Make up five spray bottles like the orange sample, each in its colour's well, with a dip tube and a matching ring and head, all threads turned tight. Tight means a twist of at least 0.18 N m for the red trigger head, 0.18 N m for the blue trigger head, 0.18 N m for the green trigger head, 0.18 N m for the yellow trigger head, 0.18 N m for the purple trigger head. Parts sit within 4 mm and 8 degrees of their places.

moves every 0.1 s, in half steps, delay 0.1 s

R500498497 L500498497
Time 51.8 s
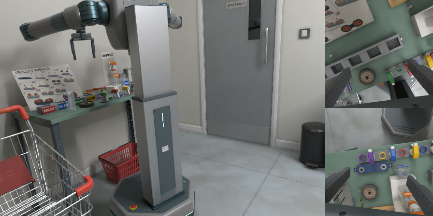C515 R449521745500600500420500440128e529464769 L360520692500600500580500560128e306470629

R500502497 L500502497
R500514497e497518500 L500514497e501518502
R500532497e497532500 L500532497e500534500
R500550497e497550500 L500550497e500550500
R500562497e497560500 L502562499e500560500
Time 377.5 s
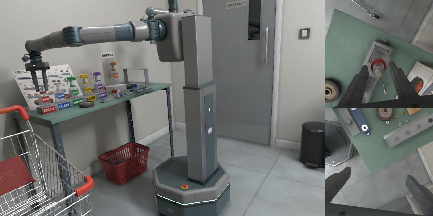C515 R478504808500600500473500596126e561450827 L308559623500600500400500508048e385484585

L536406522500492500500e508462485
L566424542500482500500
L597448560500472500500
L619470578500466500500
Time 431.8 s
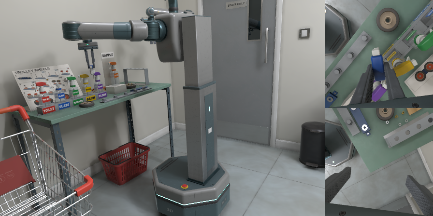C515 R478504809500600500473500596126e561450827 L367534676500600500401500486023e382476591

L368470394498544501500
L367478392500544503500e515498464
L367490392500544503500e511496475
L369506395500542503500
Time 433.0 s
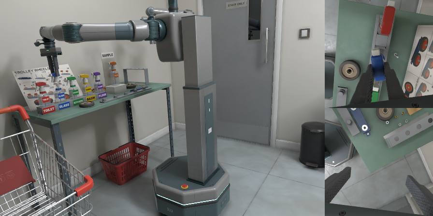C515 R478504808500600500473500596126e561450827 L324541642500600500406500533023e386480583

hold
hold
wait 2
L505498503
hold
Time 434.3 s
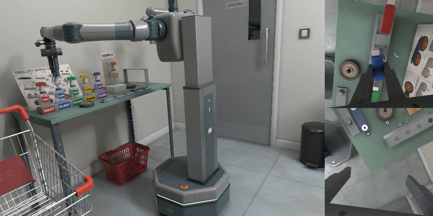C515 R478504808500600500473500596126e561450827 L325541643500600500406500533023e386480583

L502528499
L502528499
L502524499
L503520500
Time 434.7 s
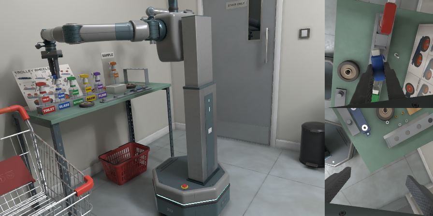C515 R478504808500600500473500596126e561450827 L324545643500600500406500533023e386482583

L503518500
L503514500
hold
hold
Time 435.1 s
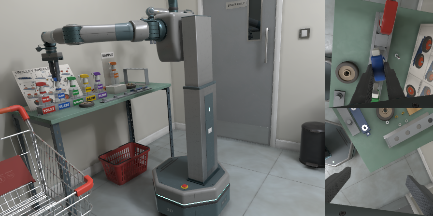C515 R478504808500600500473500596126e561450827 L324549643500600500406500533023e386483583

hold
L503500500500524500500
L503498500500550500500
L502498499500582500500
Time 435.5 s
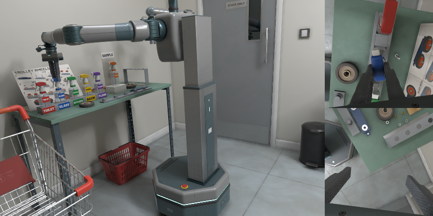C515 R478504808500600500473500596126e561450827 L324549643500600500406500535023e386483583

L502498499500608500500
L503500497500624500500e497496505
L503500497500632500500
L504500499500634500500
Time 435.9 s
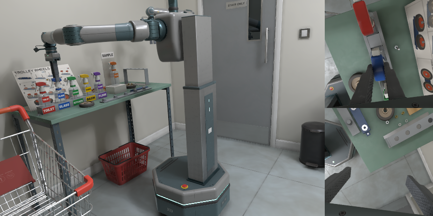C515 R478504808500600500473500596126e561450827 L324549643500600500437500577023e386483583

L504500499498634501500
L503500500497636500500
L502500499497632500500
L502500499499618498500
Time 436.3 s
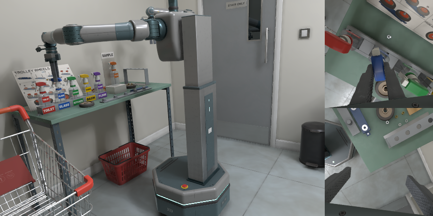C515 R478504808500600500473500596126e561449827 L325549643499600501505499600023e386482582

L503500497499594498500
L503498497500562500500
hold
hold
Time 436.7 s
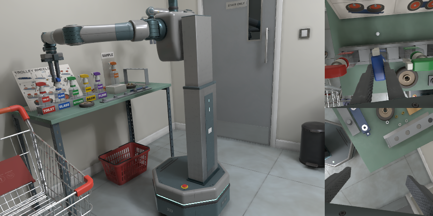C515 R478504809500600500473500596126e561449827 L324549643500600501560500580023e386483583

hold
hold
hold
L503500500497500500529
hold
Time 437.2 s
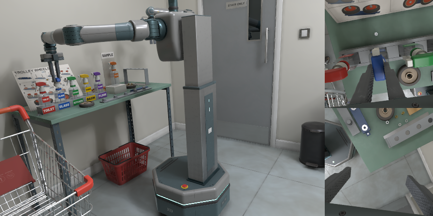C515 R478504808500600500473500596126e561449827 L324549643500600501563499578023e386483582

L503498500
hold
L503484500500496500500
L504464499500488500500
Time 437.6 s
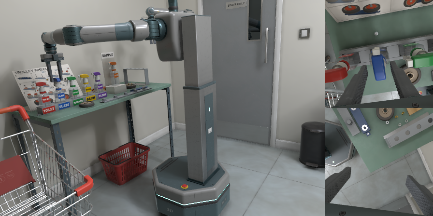C515 R478504808500600500473500596126e561449827 L324549643500600500562500578052e386483583

Re497500500 L503452500500468500500e498478507
L503454500500442500500
L502466499500412500500
L502480499500382500500
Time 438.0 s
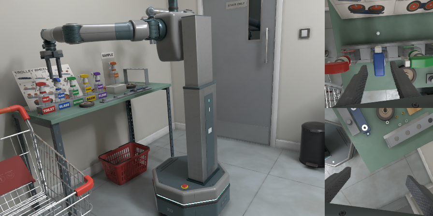C515 R478504808500600500473500596126e561449827 L324543643500600500546500589052e386480583

L502490499500362500500
L503496500500350500500
L503498500500346500500
Re497500500 L504498499500344500500e498496504
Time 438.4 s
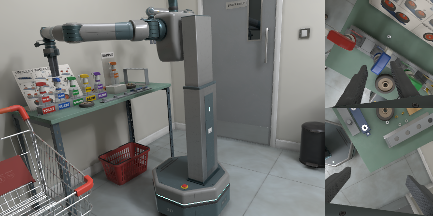C515 R478504808500600500473500596126e561449827 L324541643500600500473500596052e385480584

L504498499501344502500
L502496499501344502500
L503496500501344502500
L503498500500344500500
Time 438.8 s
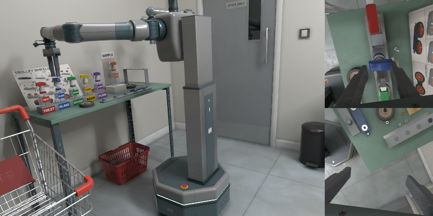C515 R478504808500600500473500596126e561449827 L324541643500600500414500552052e386480583

L503498500500344500500
L503498500500344500500e498498507
L502498499500344500500
L502496499500344500500
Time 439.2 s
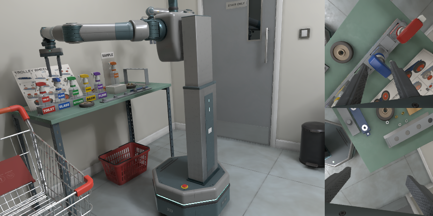C515 R478504808500600500473500596126e561449827 L324541643500600500409500458052e385480583

L503496500501344502500
L503498500501344502500
L504498499500344500500e500498503
L504498499500344500500
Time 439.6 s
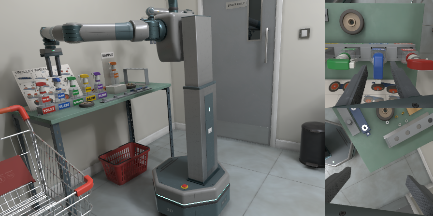C515 R478504808500600500473500596126e561449827 L324541643500600500472500404052e386480583

L503498500500344500500
L503498500500344500500
L503498500500344500500
L502498499500344500500e496496508
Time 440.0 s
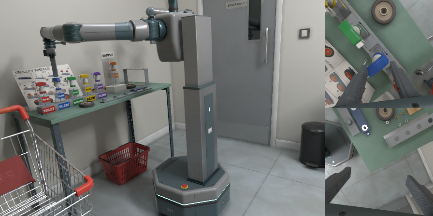C515 R478504808500600500473500596126e561449827 L325541643500600500555500417052e386480583

L502498499500344500500
L503496500500344500500
L503500500500352500500
L503508500500368500500
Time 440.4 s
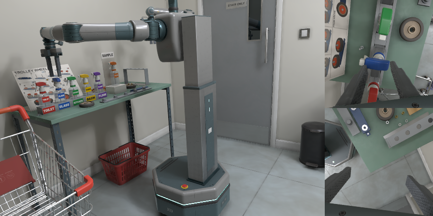C515 R478504808500600500473500596126e561450827 L324541643500600500597500477052e386480583

L502526499500396500500
L503544500500428500500
L504546499500458500500
L504532499
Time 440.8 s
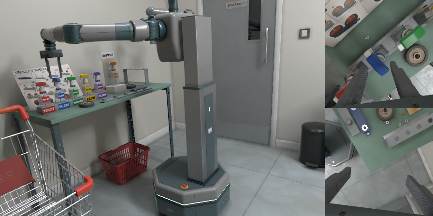C515 R478504808500600500473500596126e561450827 L324546643500600500591500542052e386482583

L503514497500492500460
L503502497500498500460
L503498500500500500462
L503498500500500500500
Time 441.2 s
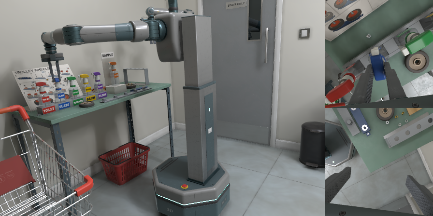C515 R478504808500600500473500596126e561450827 L324549643500600500588500547023e386483583

L503498500500514500500
L503498500500538500500
L503498500500572500500e495496504
L502498499500606500500
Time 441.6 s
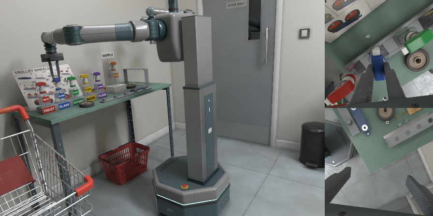C515 R478504808500600500473500596126e561449827 L324549643500600500593500537023e386483583

L502498499500630500500
L503498500500642500500
L503498500500648500500
L504498499500650500500e497498505
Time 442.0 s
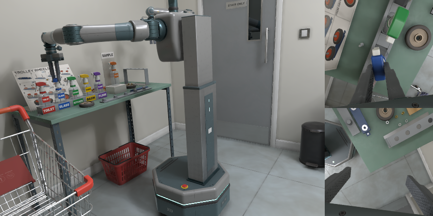C515 R478504808500600500473500596126e561449827 L324549643500600500595500469023e386483583

Re494508502 L504498499500650500500
L504498499500650500500
L504498499499650498500e495500509
L504498499499652498500
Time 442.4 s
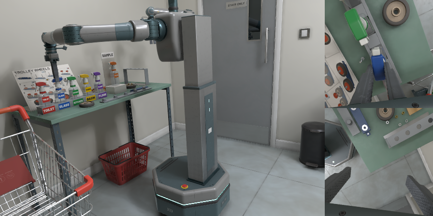C515 R478504808500600500473500596126e561450827 L324549643499600500550501414023e386483582

L504498499499652498500
L504498499499652498500
L504498499499650498500
L504498499499650498500e493498511
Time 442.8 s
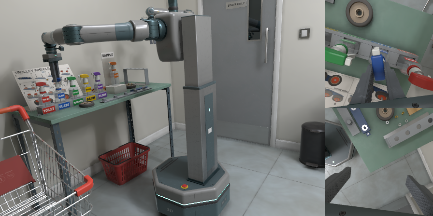C515 R478504808500600500473500596126e561450827 L324549643499600501460500408023e386483582

L503498497499650498500
L503498497497652500500
L503498497497652500500
L504498499497652500500
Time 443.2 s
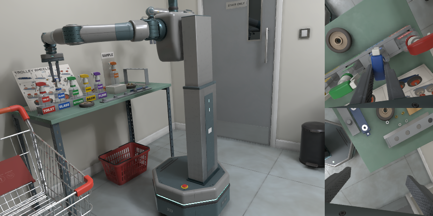C515 R478504808500600500473500596126e561450827 L324549643500600501405500468023e386483582

L503498500497650500500
Re497500500 L502498499498650501500e495496509
L502498499498650501500
L502498499498652501500
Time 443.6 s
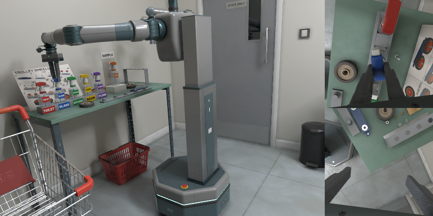C515 R478504808500600500473500596126e561450827 L325550643500600500408500539023e386483583

L502498499498652501500
L502498499498652501500
L502498499498650501500
L502498499498650501500e495498507
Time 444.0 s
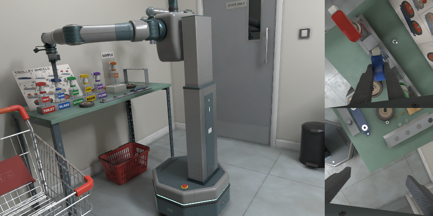C515 R478504808500600500473500596126e561450827 L325550643500600500478500597023e386483583

L502498499498640501500
L503498500500620500500
L503498500500588500500
L503498500500552500500
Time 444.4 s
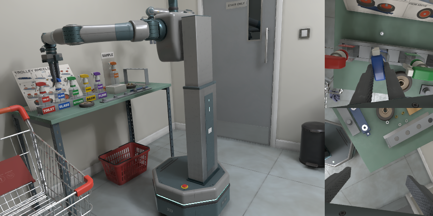C515 R478504808500600500473500596126e561450827 L324550643500600500543500590023e386482583

hold
hold
hold
hold
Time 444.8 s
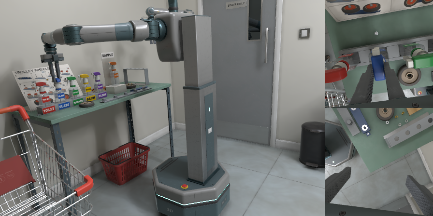C515 R478504808500600500473500596126e561450827 L324550643500600500562500578023e386483583

L503498500500500500529
hold
hold
hold
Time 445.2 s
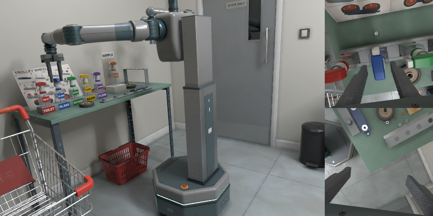C515 R478504808500600500473500596126e561450827 L324550643500600500563500578052e385483583

L502494499501498502500
L503476497501492502500
L503456497500480500500
L503450500500456500500
L503458500500428500500
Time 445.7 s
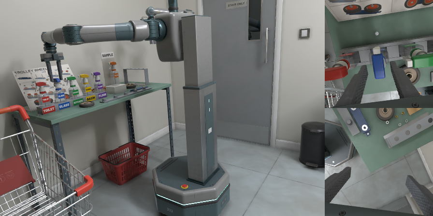C515 R478504808500600500473500596126e561450827 L324547643500600500559500580052e386482583

L503474500500396500500e498488507
L503486500500370500500
L503492500500354500500
L503496500500348500500
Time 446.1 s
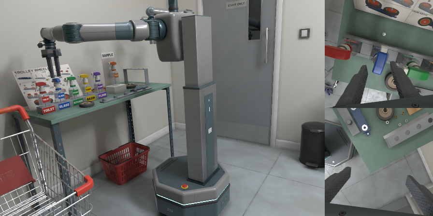C515 R478504808500600500473500596126e561450827 L324542643500600500504500600052e386480583

L502498499500346500500
L502498499500344500500
L503498500500344500500e498498507
L503498500501344502500
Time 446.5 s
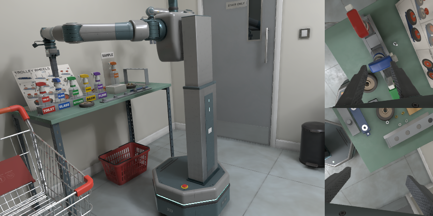C515 R478504808500600500473500596126e561450827 L324542643500600500435500576052e385480583

L503496500501344502500
L504498499501344502500
L504498499500344500500
Re494500499 L503498497500344500500e497496505
